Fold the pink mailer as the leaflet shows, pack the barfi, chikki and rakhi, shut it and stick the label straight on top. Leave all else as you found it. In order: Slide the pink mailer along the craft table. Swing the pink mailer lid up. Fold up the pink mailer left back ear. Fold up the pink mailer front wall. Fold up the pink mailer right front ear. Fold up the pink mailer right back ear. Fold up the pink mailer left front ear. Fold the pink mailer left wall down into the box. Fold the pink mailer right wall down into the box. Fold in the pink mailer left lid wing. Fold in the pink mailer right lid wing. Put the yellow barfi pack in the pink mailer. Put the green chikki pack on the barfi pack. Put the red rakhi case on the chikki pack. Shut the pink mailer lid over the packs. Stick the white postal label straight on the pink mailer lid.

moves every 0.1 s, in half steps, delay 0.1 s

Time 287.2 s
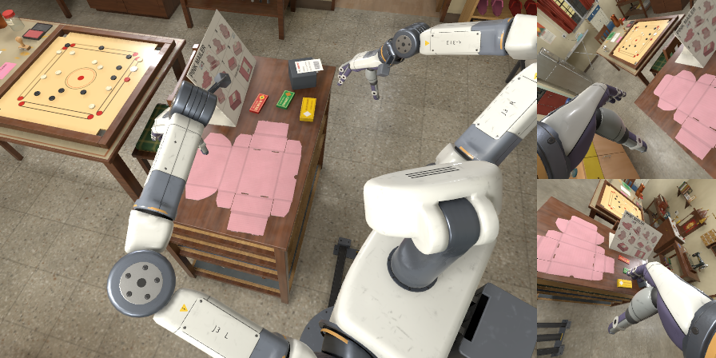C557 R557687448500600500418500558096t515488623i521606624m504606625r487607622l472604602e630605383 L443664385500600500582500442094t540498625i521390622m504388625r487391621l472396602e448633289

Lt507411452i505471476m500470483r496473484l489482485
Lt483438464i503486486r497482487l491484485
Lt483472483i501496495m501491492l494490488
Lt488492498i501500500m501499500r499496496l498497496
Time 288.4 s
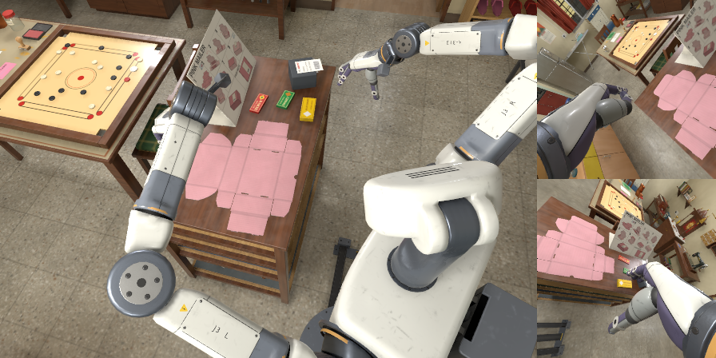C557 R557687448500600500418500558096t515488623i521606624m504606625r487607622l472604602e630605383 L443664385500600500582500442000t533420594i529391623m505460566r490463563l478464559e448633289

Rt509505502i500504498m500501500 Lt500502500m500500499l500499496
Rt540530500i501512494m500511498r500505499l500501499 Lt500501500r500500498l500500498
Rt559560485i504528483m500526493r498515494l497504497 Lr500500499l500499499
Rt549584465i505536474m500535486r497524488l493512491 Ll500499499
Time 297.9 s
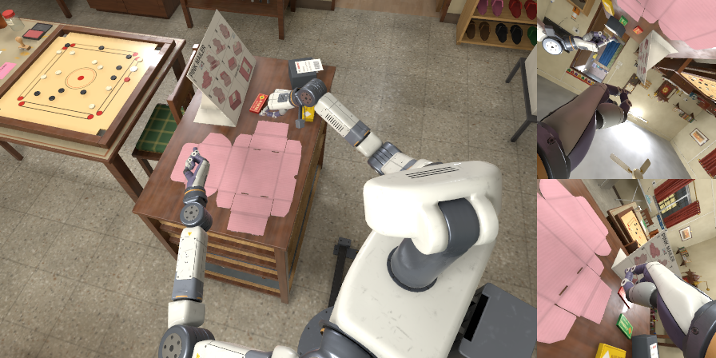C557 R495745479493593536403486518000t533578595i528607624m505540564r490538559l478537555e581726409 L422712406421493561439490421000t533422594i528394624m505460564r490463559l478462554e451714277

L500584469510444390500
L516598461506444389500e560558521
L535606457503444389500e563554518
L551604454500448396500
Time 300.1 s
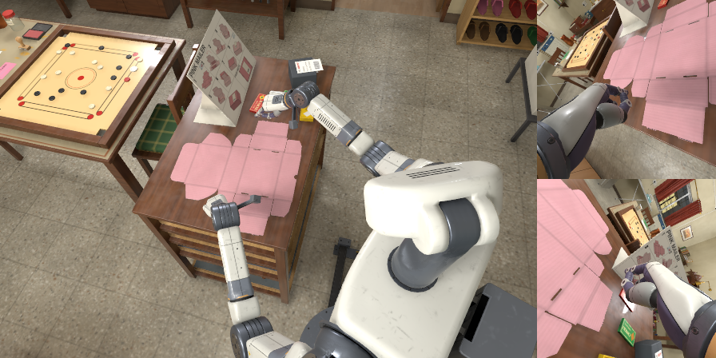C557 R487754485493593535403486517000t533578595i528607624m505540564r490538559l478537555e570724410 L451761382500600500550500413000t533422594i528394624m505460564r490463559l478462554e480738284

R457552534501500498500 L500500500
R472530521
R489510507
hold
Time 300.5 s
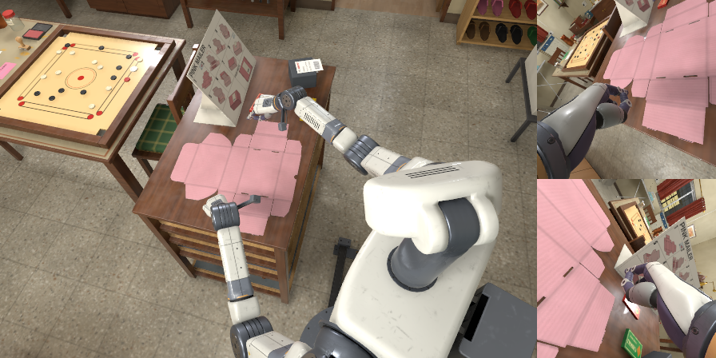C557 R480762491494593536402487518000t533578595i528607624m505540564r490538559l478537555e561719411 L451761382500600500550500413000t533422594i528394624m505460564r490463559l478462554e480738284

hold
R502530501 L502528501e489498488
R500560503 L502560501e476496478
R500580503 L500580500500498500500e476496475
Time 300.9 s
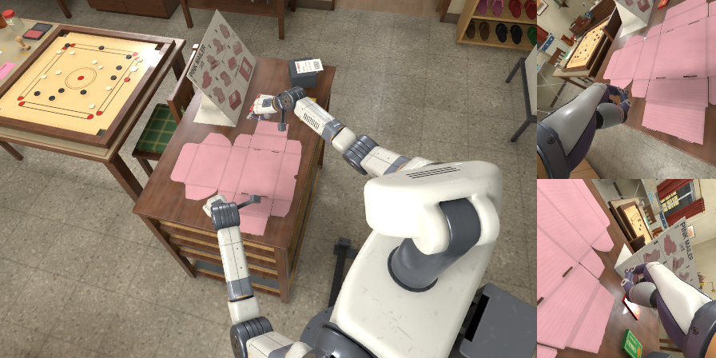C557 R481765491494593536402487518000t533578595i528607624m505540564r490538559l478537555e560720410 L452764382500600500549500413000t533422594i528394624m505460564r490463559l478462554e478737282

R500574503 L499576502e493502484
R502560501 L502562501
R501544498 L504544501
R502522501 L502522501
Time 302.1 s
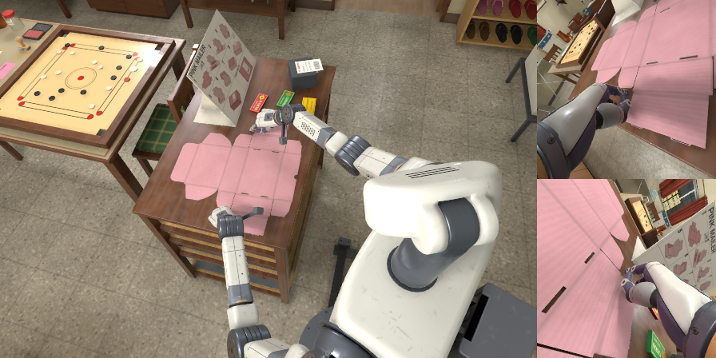C557 R481782491494593536402487517000t533578595i528607624m505540564r490538559l478537555e555718409 L452781382500600500550500414000t533422594i528394624m505460564r490463559l478462554e478738280

R498504499
R500506500 L500504500
R500506500 L500504500
R500504500 L500506500
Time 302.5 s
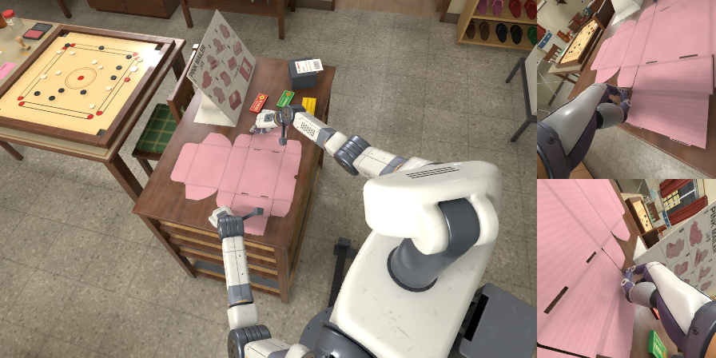C557 R481783491494593536402487517000t533578595i528607624m505540564r490538559l478537555e554718409 L452782382500600500550500414000t533422594i528394624m505460564r490463559l478462554e479738280

R500504500i501503498 L500506500
R500506500i501503498
Ri501503497 L500506500i501496497
R500508500i501504497 L500508500i501496497
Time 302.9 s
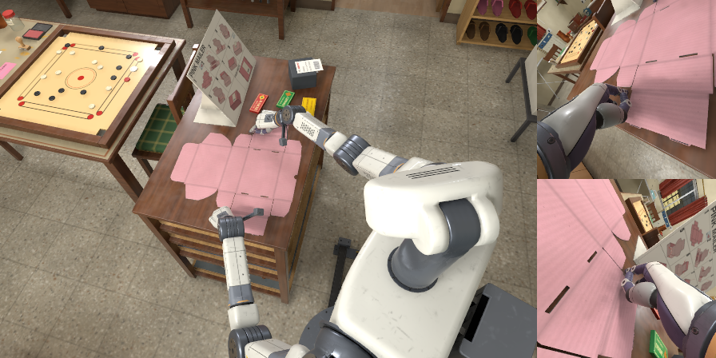C557 R481783491493593536403486517000t533578595i528608623m505540564r490538559l478537555e554717409 L452782382500600501550501414000t533422594i528393624m505460564r490463559l478462554e479738280

R499502502i501503497 L499500502i501496496
Ri501503497 L500500500i501496496
R499498502i501501498 Li501497496
Ri500499500 Li500498498
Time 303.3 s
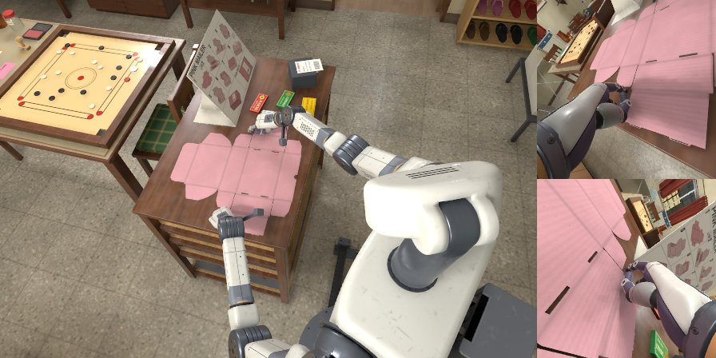C557 R480784491494593536402486517000t533578595i529611620m505540564r490538559l478537555e553717409 L452782382500600500550500414000t533422594i529390621m505460564r490463559l478462554e479739280

Ri500498502 L500498500i500500501
Ri499497502 Li500502502
Ri500499501 Li500501501
R506502492 L509502508
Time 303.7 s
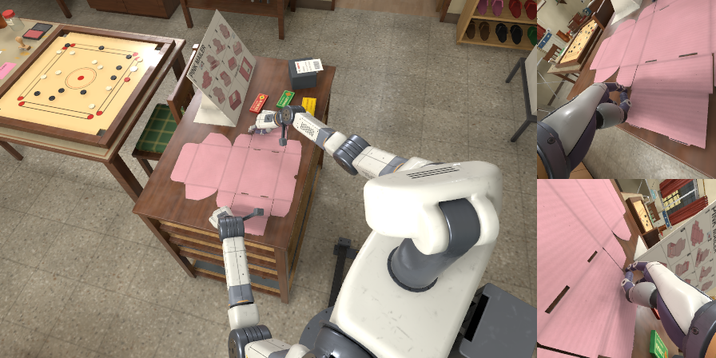C557 R481783491494593536402487517000t533578595i529609621m505540564r490538559l478537555e554717409 L452782382500600500550500414000t533422594i529390621m505460564r490463559l478462554e479739280

R514504480500500503500i500501500 L523502513
R513504469 L522502502
R505502465 L510500482
R495500462 L497502466i500501501
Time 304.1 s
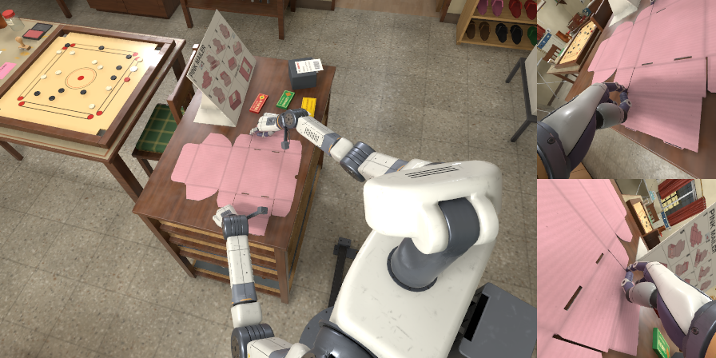C557 R483784486492593536403485518000t533578595i528610621m505540564r490538559l478537555e561725406 L455782382500600500550500414000t533422594i529390621m505460564r490463559l478462554e480739279

R492500460 L490502461
R504502454498498499500 L501502454
R523502447494498501500 L515502447
R535502441492498501500i502499500 L526502443
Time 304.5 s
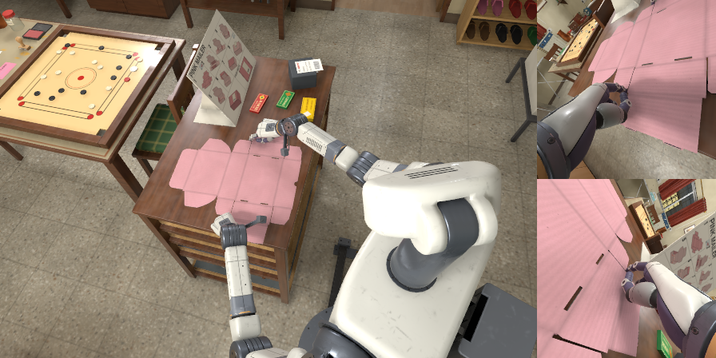C557 R482784479493593536403486517000t533578595i528611621m505540564r490538559l478537555e565729403 L454783375500600501550501414000t533422594i529390622m505460564r490463559l478462554e480741273

R539502439 L525500441
R537502439494498501500 L524502442
R535502438492498501500 L522502441i501500500
R537502439492498501500i502499501 L525504441
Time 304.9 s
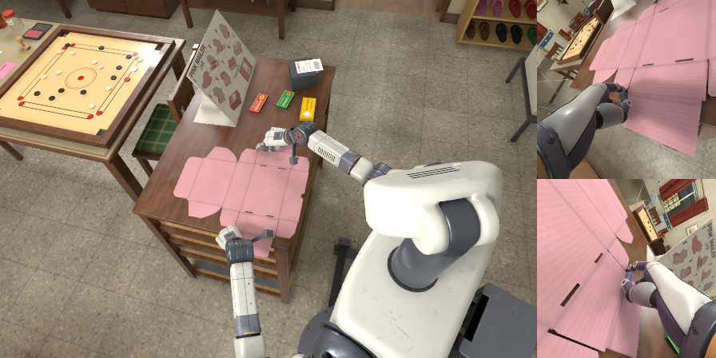C557 R491784465491595531403485518000t533578595i528610621m505540564r490538559l478537555e580738395 L460783362500600501550501414000t533422594i528391622m505460564r490463559l478462554e483744259

R537502439493498499500 L525506441i501499499
R537502439493498499500 L527506442
R537502439492498501500 L526506443
R537504439492498501500i503500500 L526506443
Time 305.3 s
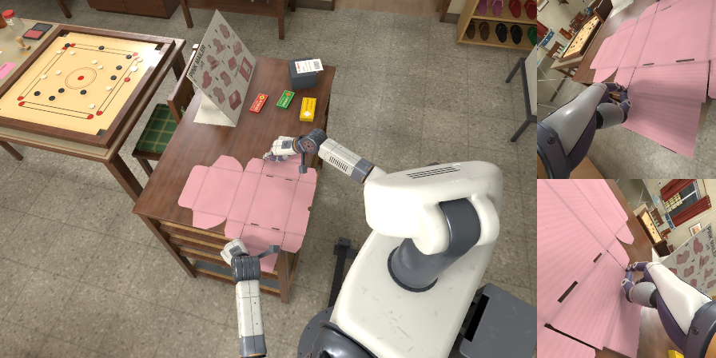C557 R498784453490596526403485518000t533578595i528610622m505540564r490538559l478537555e591742388 L465783350500600501550501414000t533422594i529390621m505460564r490463559l478462554e486745247

R535504438494498501500e546514460 L524504442
R535502438494498501500e544512459 L525502441i501500500
R535502438493498499500i503500500e544508461 L526502443
R529502452493498499500e537504471 L522502454
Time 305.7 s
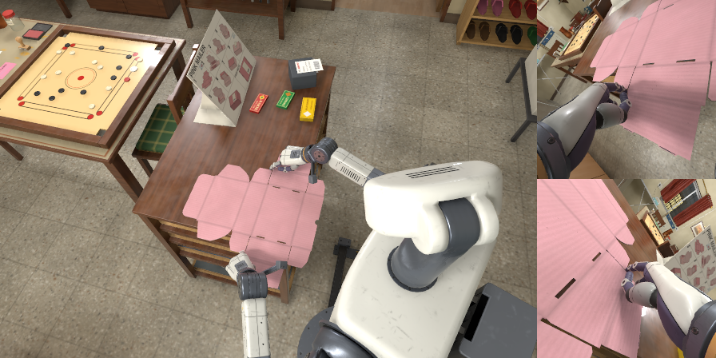C557 R506784441489597522403485518000t533578595i529611621m505540564r490538559l478537555e600744380 L470784338500600500550501414000t533422594i528391621m505460564r490463559l478462554e489744234

R521502465i502500499 L515500469
R510502482497498500500i502500499 L505500484
R504502493i502499500
Ri502498500 L500500500i502498500
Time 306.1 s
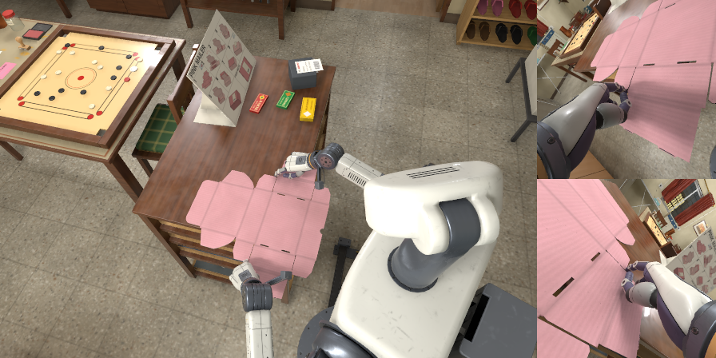C557 R508784436489597520403485518000t533578595i529611621m505540564r490538559l478537555e604744377 L472784334500600500550500414000t533422594i528392622m505460564r490463559l478462554e490743230

hold
Ri502497501 Li502497499
Ri502497501
R499496502i502498501 L497502497
R497482503i502498501 L485502483498502499500i502497499e481486482
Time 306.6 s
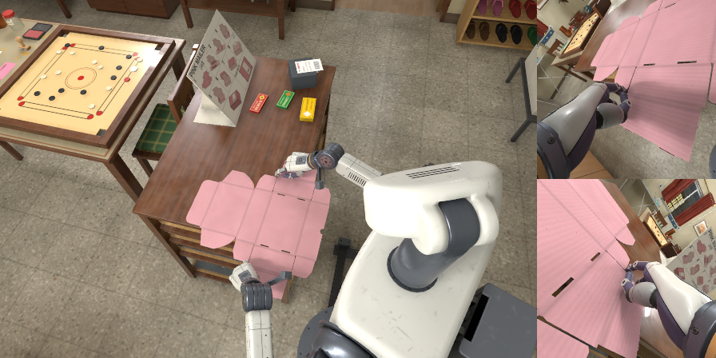C557 R508784436489597520403485518000t533578595i529609621m505540564r490538559l478537555e604744377 L472784333500600500550500414000t533422594i529391622m505460564r490463559l478462554e490743230

R497466497i501498501 L472502474500508500500i501497499
R502452478499498502500i499500500 L455502476503520500500i500499500
R509452451497496503500i498501500 L447506483507530501500i499501500
R518470427494492508500i499502499 L442506486510536500500
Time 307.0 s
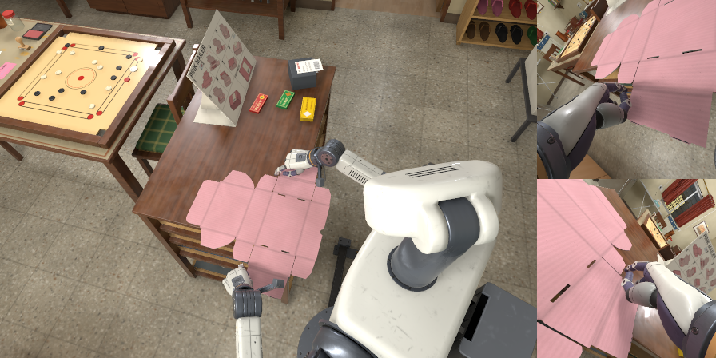C557 R508777433488597519403485517000t533578595i530608622m505540564r490538559l478537555e605744378 L466784330500600501542501409000t533422594i530388621m505460564r490463559l478462554e485739225

R523490415491488511500 L443508487510538500500i499502500
R525500412490486512500i500501500 L441506490510538500500
R527502411489486514500 L439506492510538500500
R527504411489486514500e553490451 L441506490510538500500
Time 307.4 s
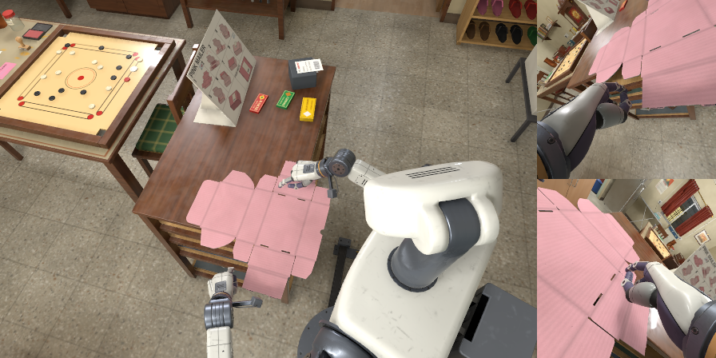C557 R513775414479597511403478509000t533578595i529610621m505540564r490538559l478537555e618742369 L453786328501600508514508401000t533422594i529391621m505460564r490463559l478462554e468725220

R525508412490486512500 L441508490512536502500
R523514415490486512500 L438512493514536501500
R519524430491488511500 L438520503518534500500
R513540456 L438534516525528497500
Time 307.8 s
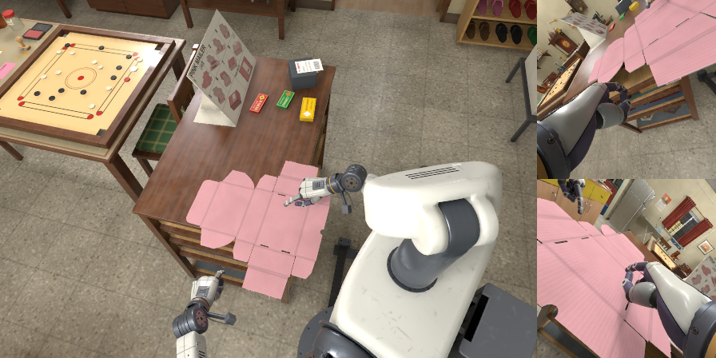C557 R518777397470595502405470502000t533578595i529610622m505540564r490538559l478537555e627739360 L440788326503598517490517402000t533422594i529391621m505460564r490463559l478462554e460719222

R507548482496498502500 L445546530532522495500
R501546496 L451556538536512494500
R500538500 L459560541538506495500
R499526502 L466558539535502495500
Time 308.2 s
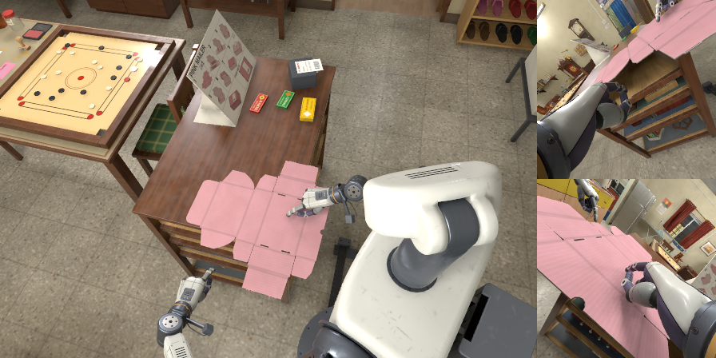C557 R518786394469595500405469502000t533578595i529610622m505540564r490538559l478537555e628739359 L430798334510592539482540410000t533422594i529391621m505460564r490463559l478462554e465731237

R500520500 L468554536529500496500
R500516500e495502496 L477538525521500496500
Re497502495 L490522512
Ri499497501
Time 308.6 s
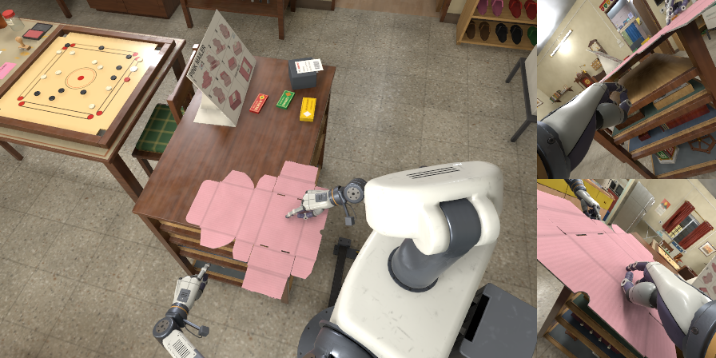C557 R518788395467595500405467502000t533578595i530614620m505540564r490538559l478537555e628739359 L426805340512584553482555418000t533422594i529391621m505460564r490463559l478462554e467735255

hold
R500508500i499495502
Ri499494502 L498502499500500500500
Ri499493503
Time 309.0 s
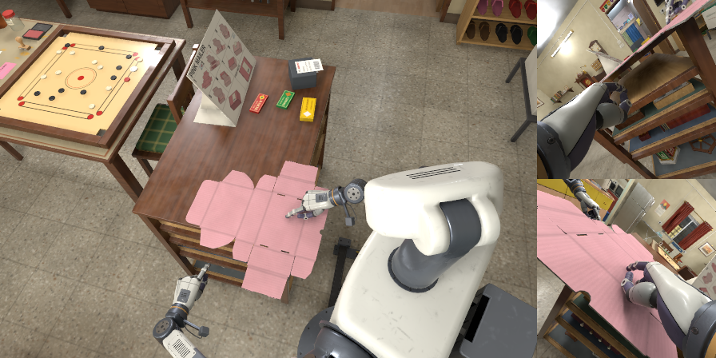C557 R518788395467594500406467502000t533578595i529614620m505540564r490538559l478537555e628739359 L426805340512584553482554418000t533422594i529391621m505460564r490463559l478462554e467735255

R500510500i499492503
R500514500
R500516500i499491503
R502516501
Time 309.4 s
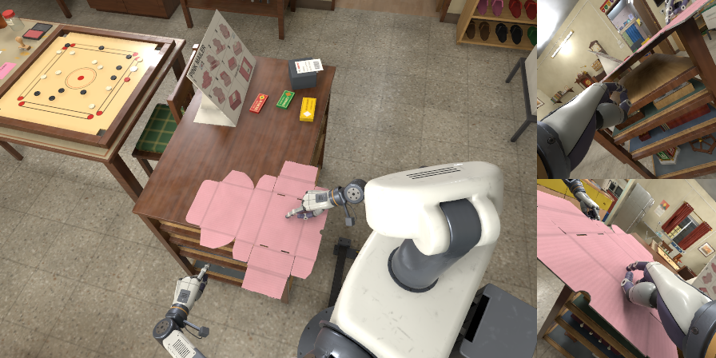C557 R518788394467594500406467502000t533578595i529614620m505540564r490538559l478537555e628739359 L426805340512584553482554418000t533422594i529391621m505460564r490463559l478462554e467735255

R502518501
hold
hold
R500518500i499490504 Li493500501
Li495485493
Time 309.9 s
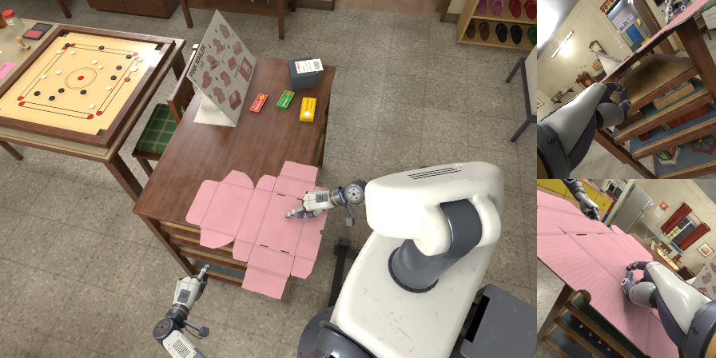C557 R518789395466594500406466502000t533578594i529614619m505540564r490538559l478537555e628739359 L426805340512584553482554418000t533422594i529391621m505460564r490463559l478462554e467735255

R500520500i499489504 Li497486493
Ri498488505 Li501487493
Rt500499501 Li501488492
Ri498487505 Li501489492
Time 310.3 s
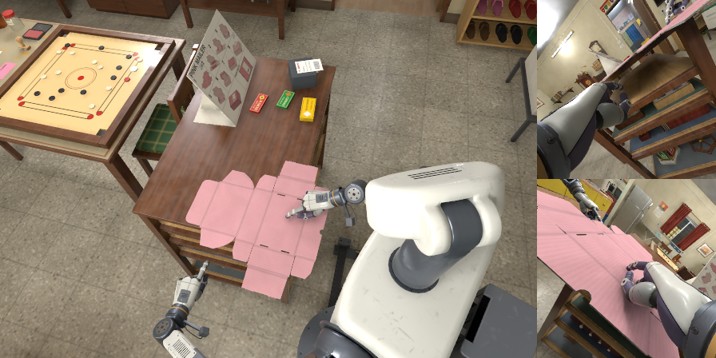C557 R518789395465594500406465502000t533578594i529614620m505540564r490538559l478537555e628739359 L426805340512584553482554418000t533422594i525375614m505460564r490463559l478462554e467735255

Rt500499502i498485505 Li501491493
Ri498485505 Li501493493
Ri498484505 Li501493493
Ri498484505 Li501494493
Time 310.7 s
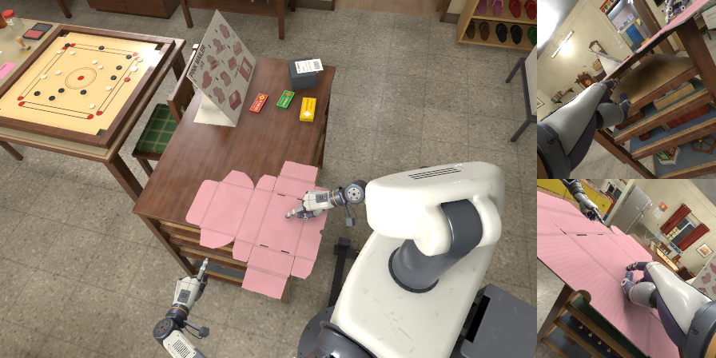C557 R518788395465594500406465502000t533578594i529613620m505540564r490538559l478537555e628739359 L426805340512584553482554418000t533422594i526365606m505460564r490463559l478462554e467735255

Ri498483505 Li501494493
Ri498483505
Ri498482505
hold
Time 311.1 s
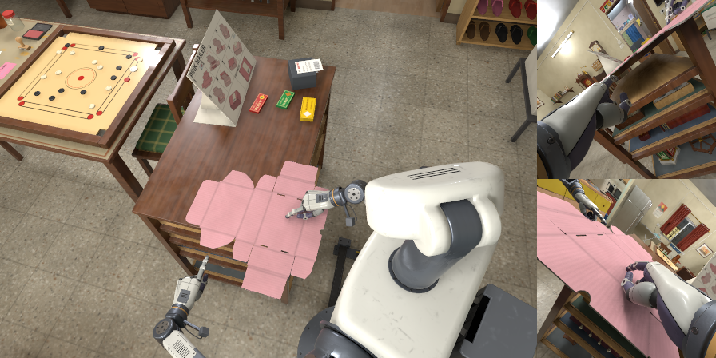C557 R518788394465594500406465502000t533578595i529612620m505540564r490538559l478537555e628739359 L426805340512584553482554418000t533422594i527357597m505460564r490463559l478462554e467735255

Ri498482505
L497502503
Rt499500500i498481506 L496502505
hold
Rt500500499
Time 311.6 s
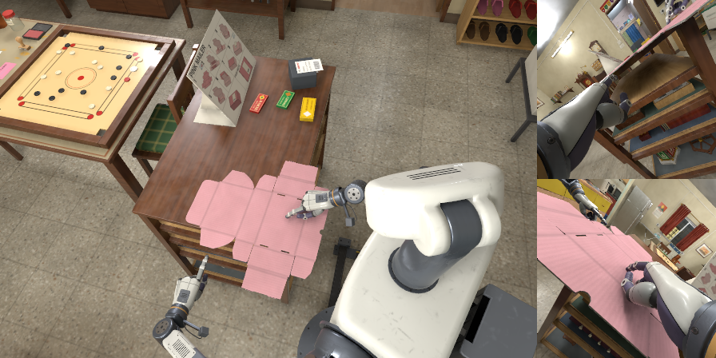C557 R518788395465594500406465502000t532578595i529611621m505540564r490538559l478537555e628739359 L426805340512584553482554418000t533422594i527357597m505460564r490463559l478462554e467735256

hold
hold
L504504529
Ri497481505 L508504556
R504522501500498490500 L513502575
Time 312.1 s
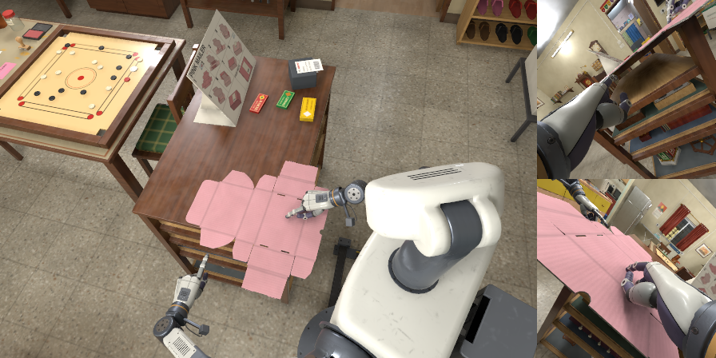C557 R518788394465594500407465502000t533578594i529611621m505540564r490538559l478537555e628739359 L427805343512584553482555418000t533422594i527357597m505460564r490463559l478462554e467735257

L510500573
Ri498480505 L510498567
L509490559
L505476538
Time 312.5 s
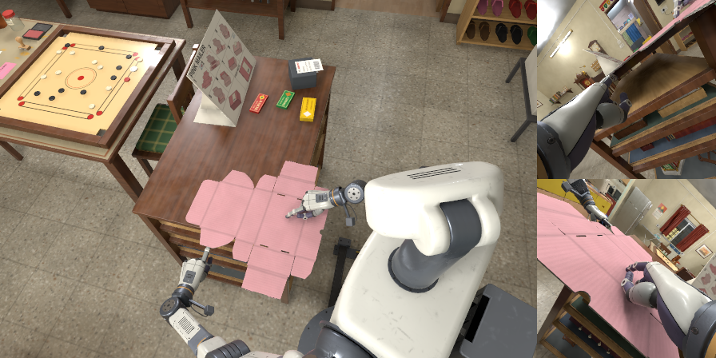C557 R518788394464593500407464502000t533578594i529611621m505540564r490538559l478537555e628739359 L429805357512584553482554418000t533422594i527357597m505460564r490463559l478462554e467734269

L502462517500502500500i499500501
L502456510500504500500i499501502
L509452518497506500500i499501501e485494467
Ri497480504 L515438520493508502500e475486461
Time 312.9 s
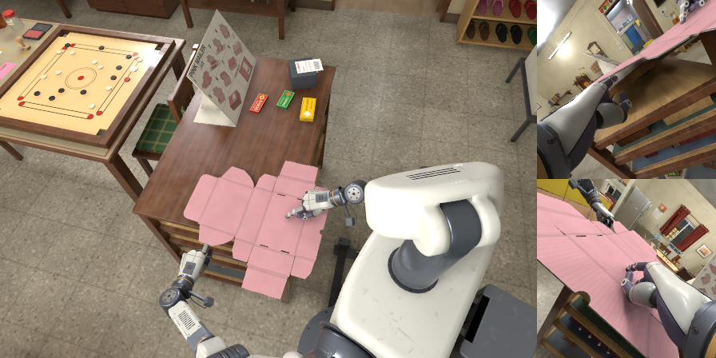C557 R518788394464593500407464502000t533578594i529610621m505540564r490538559l478537555e628739359 L430798361513584553481554418000t533422594i526358599m505460564r490463559l478462554e467734267

L522420518489512504500i501497496e467476452
L531410507487514503500i501496494e462470446
Ri498479505 L538412498485514503500i502495493
Ri498478505 L547418490483512505500i503496494
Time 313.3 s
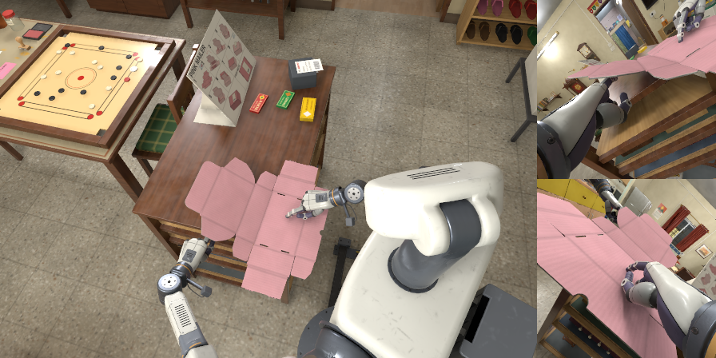C557 R518788394464593500407464502000t533578594i528610621m505540564r490538559l478537555e628739359 L435782362515588545473547416000t533422594i526356596m505460564r490463559l478462554e461730258

L553422486482510506500i503497496
L562432481482508506500i502499500
Ri497478505 L569438479482508506500i500504506
Ri497477506 L578450474479506506500
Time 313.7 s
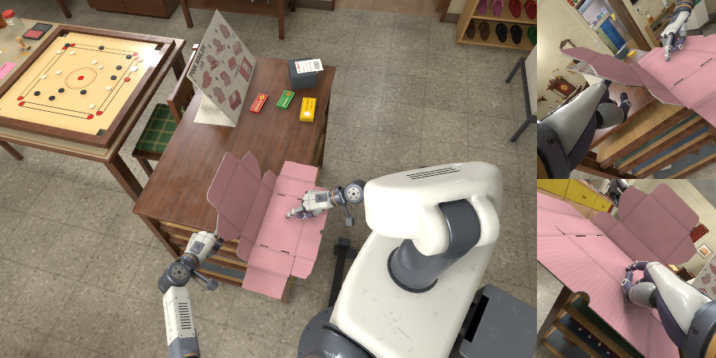C557 R518788395464593500407464502000t533578594i529610621m505540564r490538559l478537555e628739359 L446768358513594533466535413000t533422594i528353593m505460564r490463559l478462554e454721247

L584464470477502507500i499508509
L587482470475498508500i500506506
Ri497478505 L587502470474494510500i501503502
L580530472471492510500i502498497
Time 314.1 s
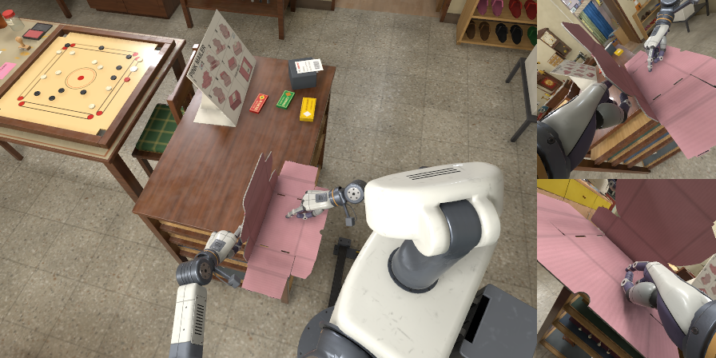C557 R518788394464593500407464502000t533578594i529610621m505540564r490538559l478537555e628739359 L462761352507598518464519409000t533422594i525361602m505460564r490463559l478462554e450715241

L566554476468490510500i503494493
L547570484468490510500i504491489
Ri498478505 L532574490471492510500i505492490
L517552495479496506500
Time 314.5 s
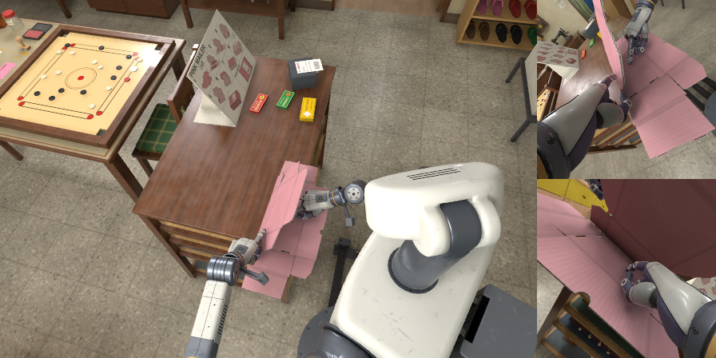C557 R518788394464593500407464502000t533578594i528610621m505540564r490538559l478537555e628739359 L474774346499600496471496404001t533422594i528351589m505460564r490463559l478462554e452719245

L506524499i503503504
L497506503497500503500i500509513
Li497509513
Li495510512
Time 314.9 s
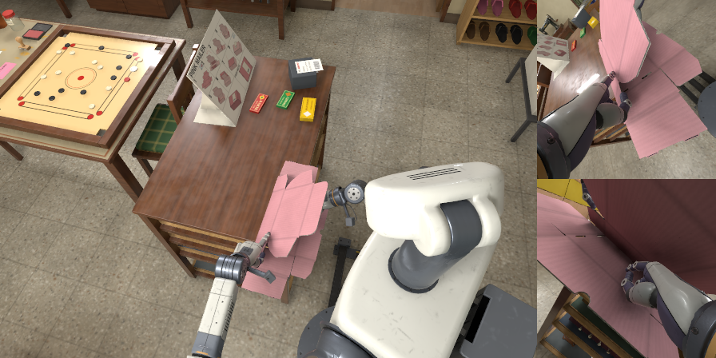C557 R518788394464593500407464502000t533578594i529610621m505540564r490538559l478537555e628739359 L476776345498600493472492404001t533422594i529351590m505460564r490463559l478462554e453720247

L495504503i495508510
L482502506501500498500i498506507
L467500512505500497500i502506507
Ri498479505 L455504515510502498500i507501500
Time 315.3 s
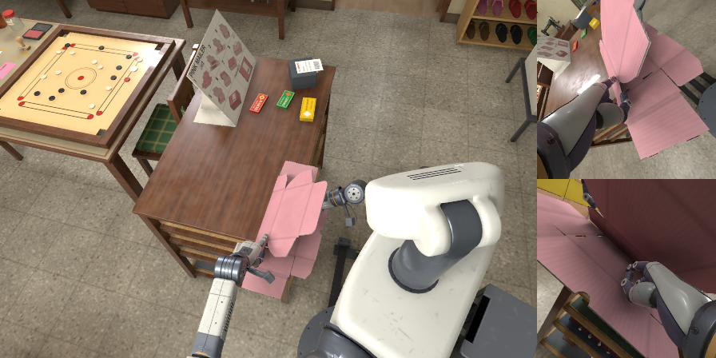C557 R518788394464593500407464502000t533578594i529610621m505540564r490538559l478537555e628739359 L474775346499600495471495404000t535421593i523358599m505460564r490463559l478462554e452720246

L453514516513504497500
L455524517514504496500i505496495
L455528517514504496500i505496494
L456532519511506496500
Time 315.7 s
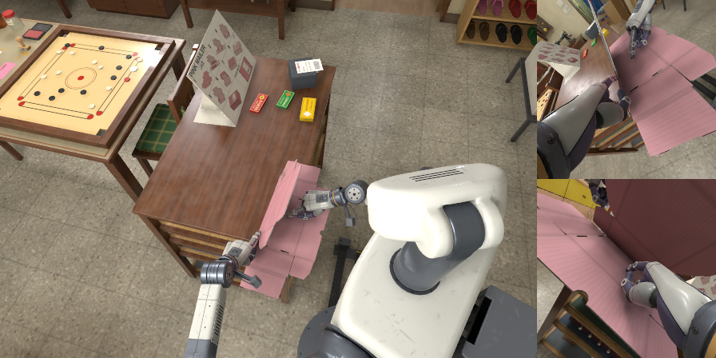C557 R518788394464593500407464502000t533578594i528609622m505540564r490538559l478537555e628739359 L468776348503600506468506405000t534417585i527356596m505460564r490463559l478462554e452719244

L458536520507508498500
L462540521504508498500i503501501
L466542519503510500500i502504506
L464542512500510500500
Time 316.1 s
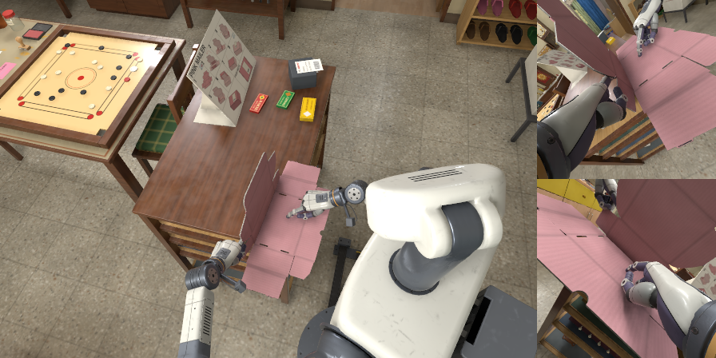C557 R518788394464593500407464502000t533578594i528609622m505540564r490538559l478537555e628739359 L460778351507599515464517408000t531414578i528354593m505460564r490463559l478462554e452719244

Ri499481505 L463540498499508502500
L458530463492502504500e494488482
L451504427488494508500i500501501
R504520498 L451492398485492509500i502502501
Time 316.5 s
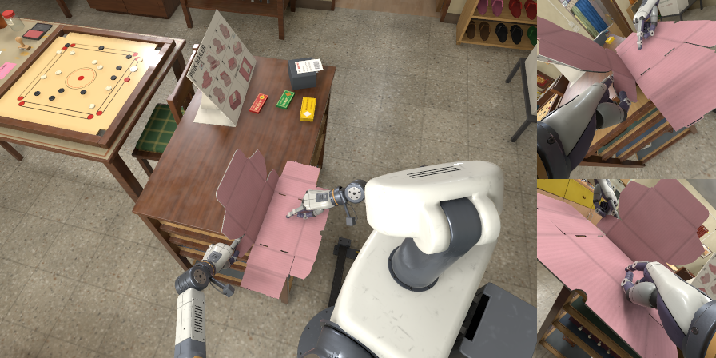C557 R518788395464593500407464502000t533578594i530610621m505540564r490538559l478537555e628739359 L451783346507599513463515408000t533421593i526356596m505460564r490463559l478462554e452718242

L458482393485490509500i501502501
L475464407484488507500
Ri498481504 L491452423481488508500i500499500
Ri498482504 L498462455486492504500i499499500
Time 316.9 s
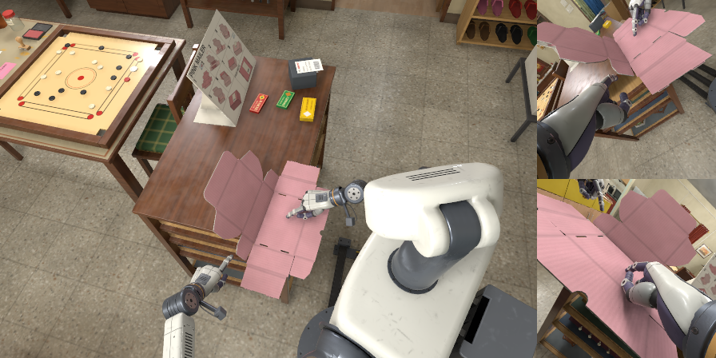C557 R518788395464593500407464502000t533578594i529609622m505540564r490538559l478537555e628739359 L446778327502600504469505405000t533422594i527358597m505460564r490463559l478462554e451711229

L498484483
Ri498482504
hold
R504522501
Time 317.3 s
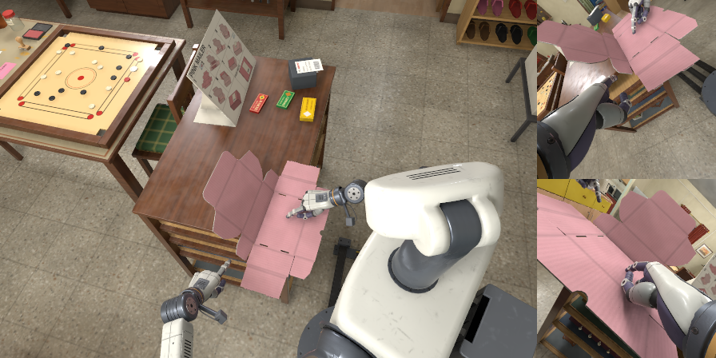C557 R518788395464593500407464502000t533578594i529609622m505540564r490538559l478537555e628739359 L446775323500600500471500404000t533422594i526356597m505460564r490463559l478462554e450706224

Ri498483504
L501506506
L504534527500502500500
L509560549500504500500
Ri498483504 L517562558500504500500
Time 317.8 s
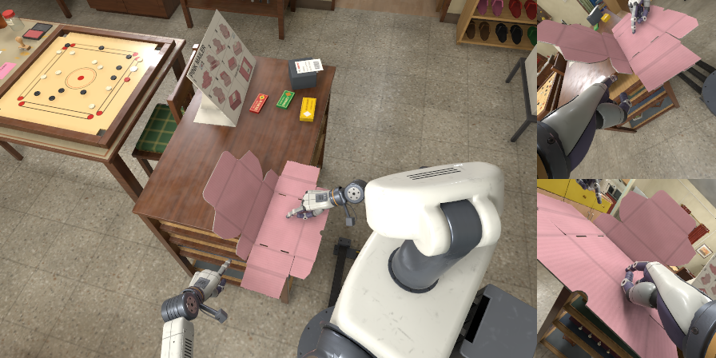C557 R518788394465594500407465502000t533578594i529609621m505540564r490538559l478537555e628739359 L446777325500600500471500404000t533422594i526356597m505460564r490463559l478462554e450708225

L525544551
Ri498484505 L533518532
L540500514e499502507
L544482500i501500500
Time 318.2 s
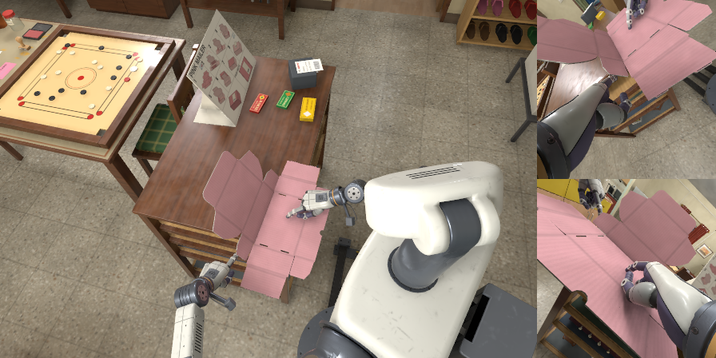C557 R518788395465593500407465502000t533578594i529610621m505540564r490538559l478537555e628739359 L452785334500600500469500405000t533422594i526357597m505460564r490463559l478462554e451715235

L546472494500498500500
Ri498484504 L551470498497494500500i502500499
L553472507497490500500i503500499
L556474517494486501500i503499497
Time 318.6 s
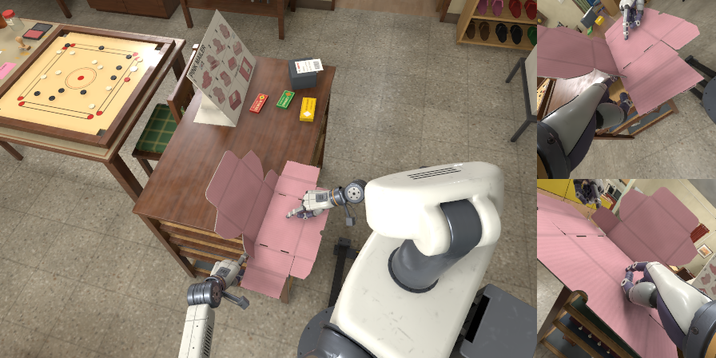C557 R518788395464593500407464502000t533578594i529610622m505540564r490538559l478537555e628738359 L460781333500600499471499404000t533422594i526357598m505460564r490463559l478462554e451714232

L554474526492480501500i503497496
L553478533489474501500i502497497
L551486539489468501500i501501502
Ri499484504 L548494542489464501500i498504505
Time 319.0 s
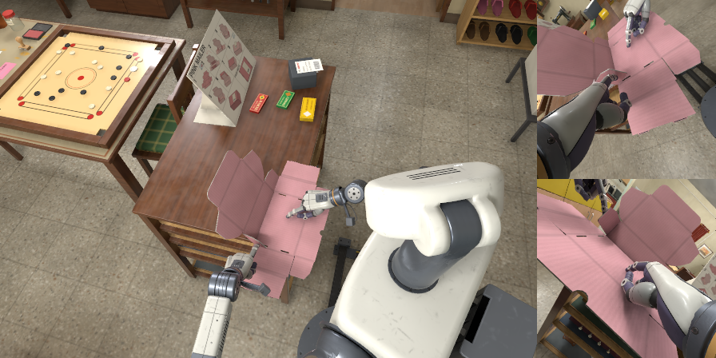C557 R518788395465593500407465502000t533578594i529610622m505540564r490538559l478537555e628739359 L471776337500600494484494401000t533422594i528356596m505460564r490463559l478462554e453718236

L543498543490462500500i497504505
L534504543492462501500i495504505
L527512546493464499500i496501502
L516522550496466499500i498497498
